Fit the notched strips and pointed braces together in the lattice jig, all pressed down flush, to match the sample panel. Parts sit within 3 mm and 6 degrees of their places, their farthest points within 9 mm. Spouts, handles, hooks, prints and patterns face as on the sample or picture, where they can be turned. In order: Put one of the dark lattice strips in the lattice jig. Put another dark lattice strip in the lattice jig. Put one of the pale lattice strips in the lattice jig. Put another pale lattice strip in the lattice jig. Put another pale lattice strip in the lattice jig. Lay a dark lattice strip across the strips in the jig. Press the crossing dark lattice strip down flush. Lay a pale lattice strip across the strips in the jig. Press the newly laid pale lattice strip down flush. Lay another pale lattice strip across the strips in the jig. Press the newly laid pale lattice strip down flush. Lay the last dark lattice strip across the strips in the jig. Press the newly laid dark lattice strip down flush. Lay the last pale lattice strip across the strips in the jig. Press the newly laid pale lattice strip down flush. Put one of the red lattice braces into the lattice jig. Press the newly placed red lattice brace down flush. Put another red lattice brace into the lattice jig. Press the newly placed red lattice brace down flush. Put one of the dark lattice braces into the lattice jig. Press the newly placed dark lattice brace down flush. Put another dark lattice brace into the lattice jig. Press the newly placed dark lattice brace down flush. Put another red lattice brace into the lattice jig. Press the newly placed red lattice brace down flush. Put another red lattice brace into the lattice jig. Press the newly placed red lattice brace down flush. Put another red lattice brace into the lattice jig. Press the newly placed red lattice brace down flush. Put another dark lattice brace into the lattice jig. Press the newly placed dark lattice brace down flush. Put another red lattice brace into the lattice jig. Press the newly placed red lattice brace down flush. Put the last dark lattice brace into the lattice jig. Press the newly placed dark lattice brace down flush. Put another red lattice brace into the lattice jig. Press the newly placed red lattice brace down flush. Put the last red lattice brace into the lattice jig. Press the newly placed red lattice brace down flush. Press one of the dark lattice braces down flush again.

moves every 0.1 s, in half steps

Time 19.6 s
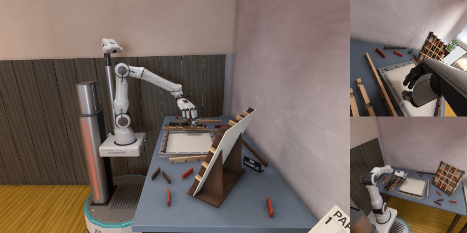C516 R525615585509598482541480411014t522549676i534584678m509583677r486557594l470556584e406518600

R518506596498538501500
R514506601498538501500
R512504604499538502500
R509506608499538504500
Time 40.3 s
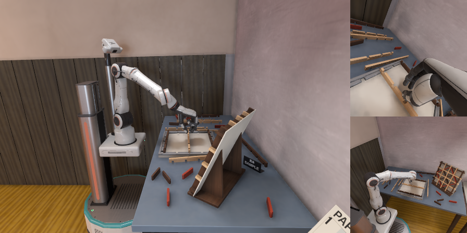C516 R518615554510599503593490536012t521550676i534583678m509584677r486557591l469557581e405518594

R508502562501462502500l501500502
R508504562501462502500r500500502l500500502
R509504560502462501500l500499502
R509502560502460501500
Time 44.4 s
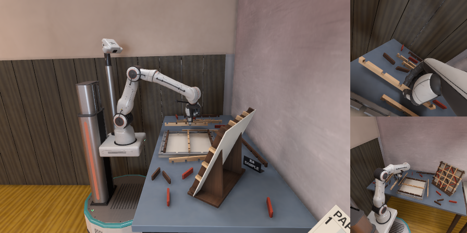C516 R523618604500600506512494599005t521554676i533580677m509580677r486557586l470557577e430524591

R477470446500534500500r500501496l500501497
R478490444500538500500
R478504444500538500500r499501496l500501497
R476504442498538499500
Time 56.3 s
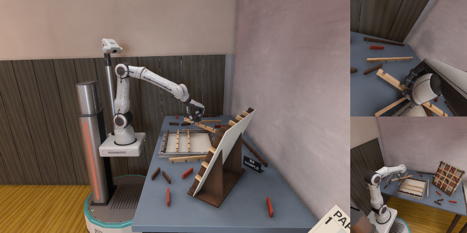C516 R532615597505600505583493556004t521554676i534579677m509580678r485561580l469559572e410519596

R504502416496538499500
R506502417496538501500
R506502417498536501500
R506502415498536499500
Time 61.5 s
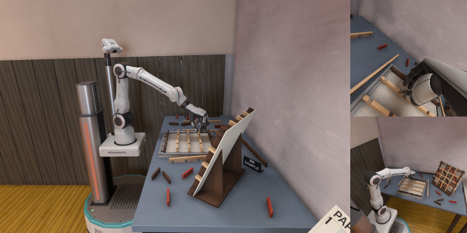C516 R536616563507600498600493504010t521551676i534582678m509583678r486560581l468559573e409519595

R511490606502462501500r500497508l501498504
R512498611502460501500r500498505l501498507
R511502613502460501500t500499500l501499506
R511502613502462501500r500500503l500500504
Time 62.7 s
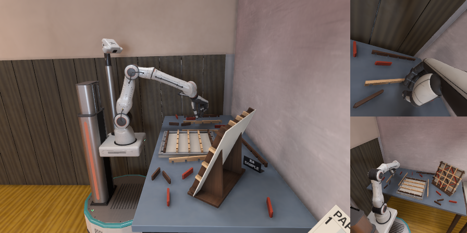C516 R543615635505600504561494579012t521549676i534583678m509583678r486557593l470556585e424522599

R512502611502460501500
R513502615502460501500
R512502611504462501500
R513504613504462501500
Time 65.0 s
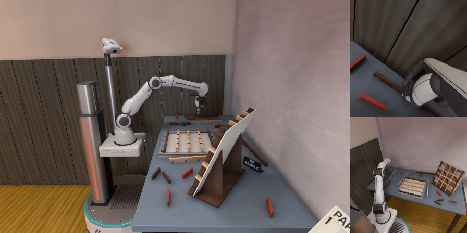C516 R549625689499600506500494600013t521549676i534583678m509583678r486557593l470556585e458544619

R499530498
R498526499
R498522499
hold
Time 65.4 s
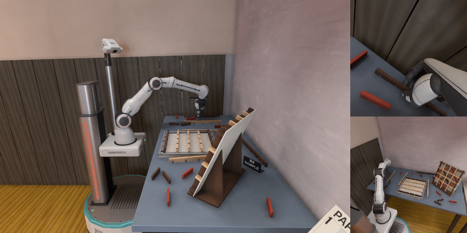C516 R549630689499600506500494600013t521549676i534583678m509583678r486557593l470556585e459544619

hold
hold
hold
Rt500502500i500499500m500497499
Rt500504500i500496500m500494499
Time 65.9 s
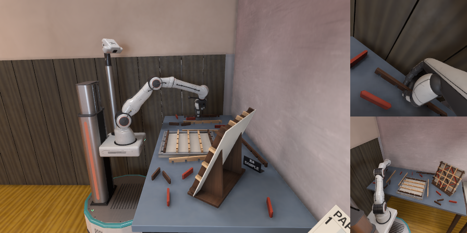C516 R549630689500600506500494600011t521550676i534583678m509582678r486557593l470556585e459544619

Rt500504500m500495500
Rt500499500i500496500m500501500
Rt500501500i499500500m500499500
Rt501511497i499496499m499495498r500500498l501500498
Rt502522493i498492497m499490496r500500496l501500496
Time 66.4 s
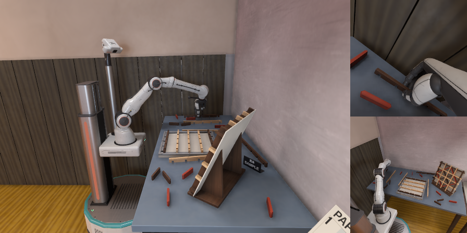C516 R549630689500600506500494600007t521551677i534580678m509580678r486557593l470556584e459544619

Rt503528489i498488495m499487493r500500496
R498496499r500500496l501501496
R497468497t503526490i497487495m499486494r500500496l501501496
R495440488r500501496
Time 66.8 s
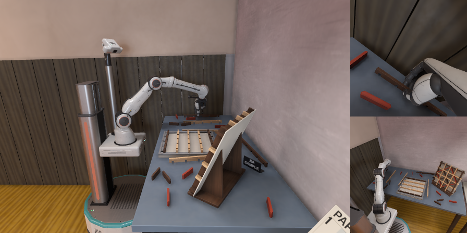C516 R549629689499600506500494600004t521554676i534579677m509579678r486557588l470557580e458544619

R485440455r500501496l500501497
R471458422500502500500r500501496l500501497
R464480401499502502500
R460494394r499501497l500501497
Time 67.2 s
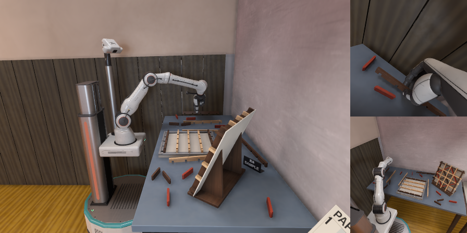C516 R544618675500600507501493600004t521553676i533579678m509579678r486558583l470558575e450535612

R460504392
R460502392499502502500
R460502392r500502498l500501499
R460502392
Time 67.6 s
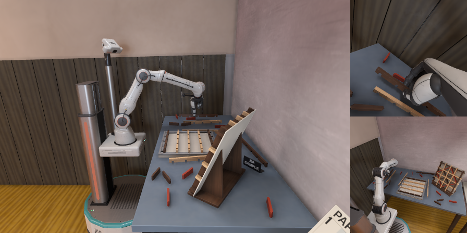C516 R535618652500600508502492600004t521553676i533579678m509579678r486559580l469559573e440528603

R460504394497500503500
R460504392
R460502392497502503500
R460502392
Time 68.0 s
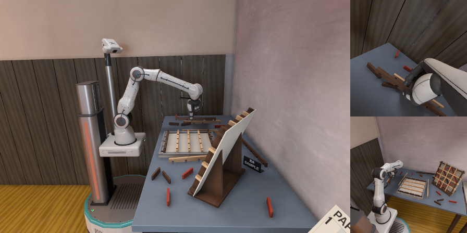C516 R527618629500600507503493600004t521553676i533579678m509579678r486560580l469560573e433525597

R460502392
R461504390497500505500
R460504392
R460504392499502504500
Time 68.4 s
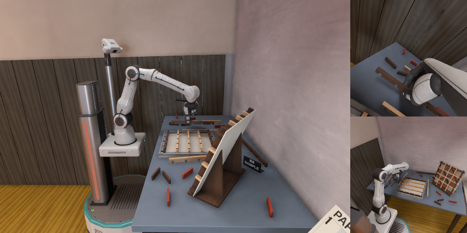C516 R519618606499600507504493600004t521553676i533579678m509579678r486560579l469560573e428523592

R460504394
R463504399
R469502415497500503500
R476502436
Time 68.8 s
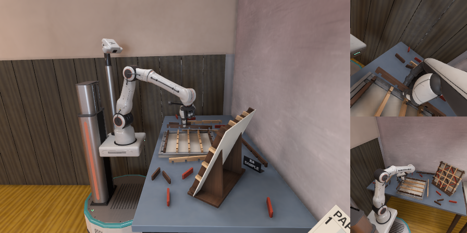C516 R511617585499600508505492600004t521553676i533579678m509579678r486560579l469560573e426523587

R486504465
R495504488
Rt502526491i498488496m498486493r499501500
hold
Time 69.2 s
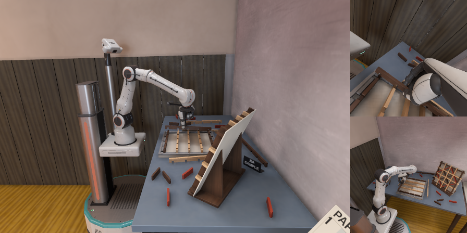C516 R509618581498600507505493600004t521553676i533579678m509579678r486560580l469560573e426523586

R500502500498500501500
hold
R498504499500498500500
R498508499501496498500
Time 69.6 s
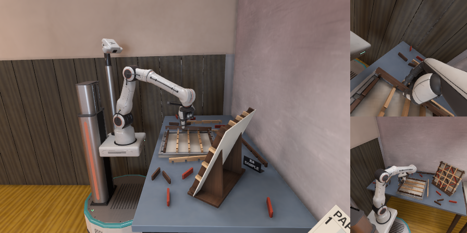C516 R509618581497600506505494600004t521553677i533579678m508579678r485561580l469560573e426523586

R498514499501496498500
R500516500
R500516500
R499512498
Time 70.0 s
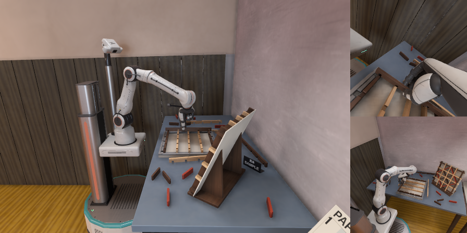C516 R509621581498600507503494600004t521553677i534579678m508579678r485561580l469560573e427524586

R498510499
R499508504
R501506504
R498506499501500498500t501525490
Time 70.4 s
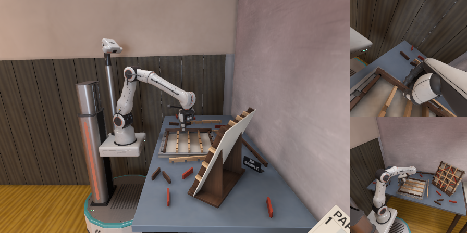C516 R509622581498600506503494600004t521553677i533579678m508579678r485561580l469560573e428524585

R497510497
R498512499499500496500
R498514499
R498518499499500496500
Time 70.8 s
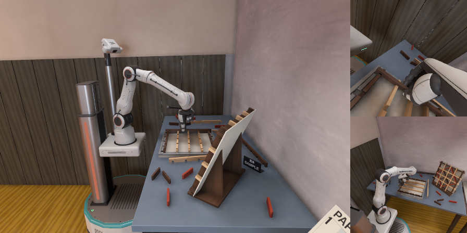C516 R509623581500600507503493600004t521553676i533579678m508578678r485561580l469560573e427523586

R498520499
hold
Rt504527490m500488494
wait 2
R496518499498498499500
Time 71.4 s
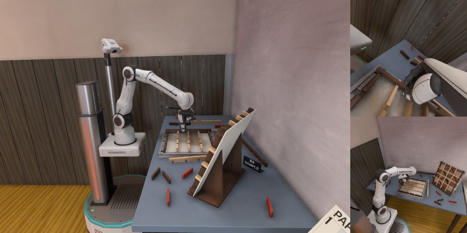C516 R509623581502600507503493600004t521553676i534579678m509578677r485561580l469560573e426523586

R496518499496498499500
R497520497
hold
R499518498
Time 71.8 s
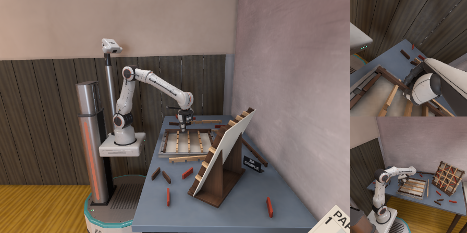C516 R509623581503600505503495600004t521554676i534579678m509579677r485561580l469560573e425523586

R501518498
R500518500
R498518499
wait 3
R498508499496498501500
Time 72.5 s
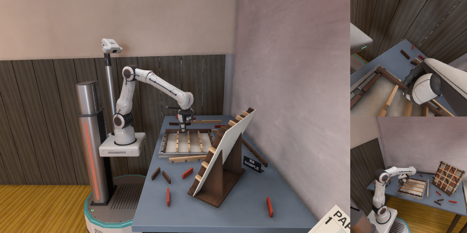C516 R509623581502600505503495600004t521553676i534579678m509579677r485561580l469560573e425523586

R498500501494498500500
R499498502496498499500
hold
R498502499
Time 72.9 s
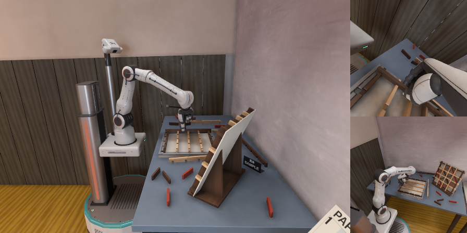C516 R509623581503600503501497600004t521553676i534580678m509579677r485561580l469560573e425523587

R498504499
hold
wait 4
R499504502
hold
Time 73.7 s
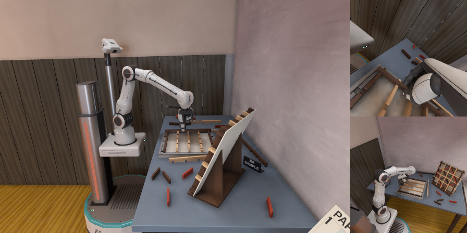C516 R509623581503600503501497600004t521553676i534580678m509579677r485561580l469560573e425523587

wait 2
R499502502
R499502504500498500500
R498504506
R499506504
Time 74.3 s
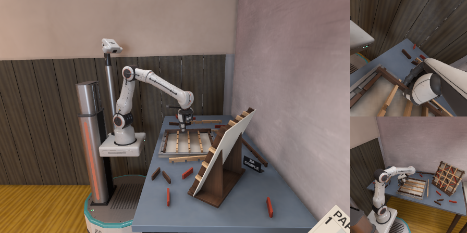C516 R509624581503600502501498600004t521553676i534579678m509578677r485561580l469560573e425523587

R499508504
R499510502499500502500
R499510502
R500510500
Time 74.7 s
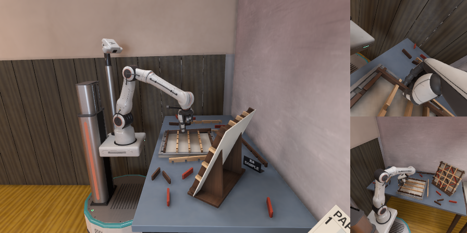C516 R509625582502600502501498600004t521553676i534579678m509578677r485561580l469560573e425523587

R501508498
hold
hold
R500502500
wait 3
R500502500
hold
hold
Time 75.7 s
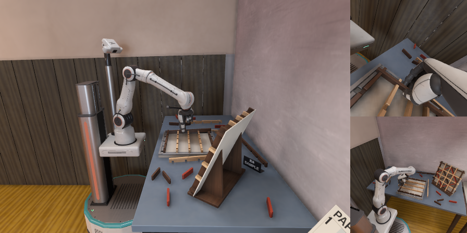C516 R509625581502600502501498600005t521553676i534580678m509579677r485561580l469560573e425523587

hold
Rt502519493i498491496m499491496
Rt500506498i499497499m500497499
Rt500499500i500501500m500501500r501500500l499500500
Rt500499500i500501500m500501500
Rt500499500i500502500m500502500
Rt500498500i500502500m500502500
Ri500502500r499500500l501500500
hold
R498498499m500501500r499498505l502497503
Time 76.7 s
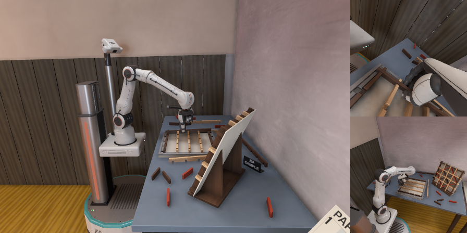C516 R509625581502600502501498600012t521549677i534584678m509582678r486560580l468560573e426523587

R498486499m500501500r500498505l501498504
R502474499502500501500m500501500r501496506l501497507
R520470501508500502500m500501500r500499508l501499504
R540476504514500504500
